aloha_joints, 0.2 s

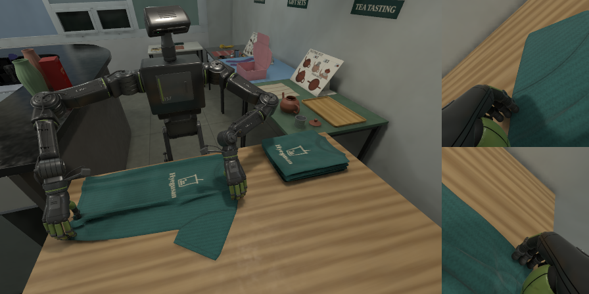R joints 88 70 -112 84 76 -31 25, 540 -453 826, 0 0 -100, 100 -1 0, 58, tips 15 11 124, 21 83 125, 4 83 125, -13 84 122, -27 86 109. L joints 68 39 -85 100 37 -68 69, 546 145 825, 0 1 -100, -100 0 0, 58, tips 15 -10 124, 21 -83 125, 3 -84 126, -13 -84 121, -27 -86 109. Torso joints 392. Base. Camera 1055 -17 1488, -76 18 -63, 26 97 -3
[1.191, 0.685, -1.480, 1.742, 0.652, -1.192, 1.203, 0.60, 0.015, -0.010, 0.124, 0.021, -0.083, 0.125, 0.003, -0.084, 0.126, -0.013, -0.084, 0.121, -0.027, -0.086, 0.109, 1.541, 1.213, -1.953, 1.458, 1.321, -0.550, 0.443, 0.60, 0.015, 0.011, 0.124, 0.021, 0.083, 0.125, 0.004, 0.083, 0.125, -0.013, 0.084, 0.122, -0.027, 0.086, 0.109, 0.392, 0.000, 0.000, 0.000]

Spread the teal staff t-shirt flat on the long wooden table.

[1.191, 0.685, -1.480, 1.741, 0.652, -1.192, 1.202, 0.60, 0.015, -0.010, 0.124, 0.022, -0.084, 0.126, 0.003, -0.085, 0.126, -0.013, -0.084, 0.121, -0.028, -0.086, 0.109, 1.548, 1.196, -1.951, 1.435, 1.368, -0.586, 0.404, 0.60, 0.015, 0.010, 0.124, 0.021, 0.083, 0.125, 0.004, 0.083, 0.125, -0.013, 0.084, 0.122, -0.027, 0.086, 0.109, 0.392, 0.000, 0.000, 0.000]
